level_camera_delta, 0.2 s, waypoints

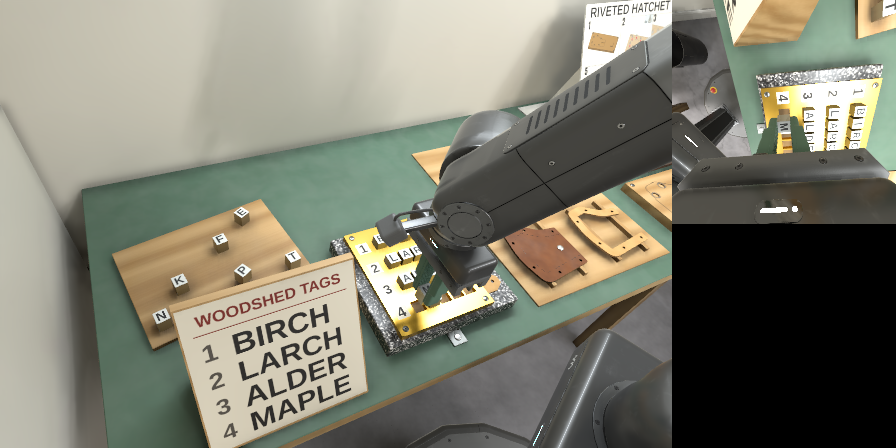R 171 475 328, 0 100 0, -41 0 91, 17. Base. Camera 554, 8 74 67, 99 -10 0

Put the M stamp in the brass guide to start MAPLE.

R501512499500500500483
